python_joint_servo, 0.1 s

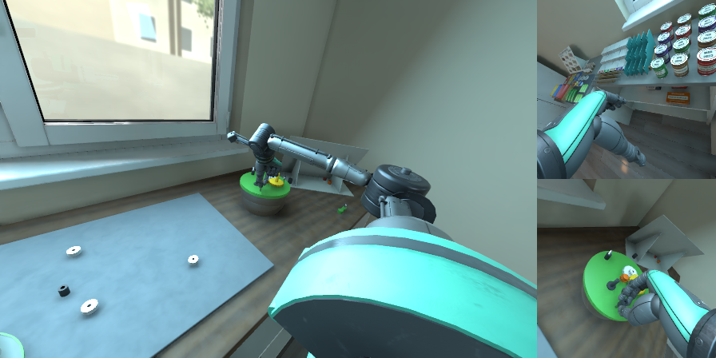R joints 77 95 -63 97 53 -87 83, 440 -636 153, 1 -5 -100, 17 -98 5, 5, tips 15 36 124, 24 56 125, 6 55 125, -10 43 56, -22 42 51. L joints 13 54 38 135 49 -115 37, 389 428 212, 0 0 -100, -86 -51 0, 96, tips 15 12 123, 21 -106 124, 4 -106 125, -13 -107 122, -28 -104 102. Torso joints 182. Base. Head -59 20. Camera 140 -80 477, 40 -81 -44, -84 -51 17
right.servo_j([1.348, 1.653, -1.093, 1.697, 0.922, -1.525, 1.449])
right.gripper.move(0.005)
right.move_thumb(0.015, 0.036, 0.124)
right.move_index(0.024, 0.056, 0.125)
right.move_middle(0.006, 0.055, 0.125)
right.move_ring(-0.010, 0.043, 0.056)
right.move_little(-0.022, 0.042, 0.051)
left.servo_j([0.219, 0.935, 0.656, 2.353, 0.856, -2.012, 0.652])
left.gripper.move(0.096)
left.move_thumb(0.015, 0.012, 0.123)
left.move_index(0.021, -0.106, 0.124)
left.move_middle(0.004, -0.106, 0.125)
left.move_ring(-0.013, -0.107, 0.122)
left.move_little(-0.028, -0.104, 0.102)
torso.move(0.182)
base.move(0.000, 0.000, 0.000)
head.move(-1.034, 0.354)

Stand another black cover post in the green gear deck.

right.servo_j([1.324, 1.656, -1.114, 1.695, 0.919, -1.487, 1.474])
right.gripper.move(0.000)
right.move_thumb(0.016, 0.049, 0.120)
right.move_index(0.022, 0.048, 0.123)
right.move_middle(0.006, 0.050, 0.123)
right.move_little(-0.021, 0.041, 0.051)
left.servo_j([0.224, 0.941, 0.646, 2.353, 0.857, -2.013, 0.660])
head.move(-1.032, 0.355)
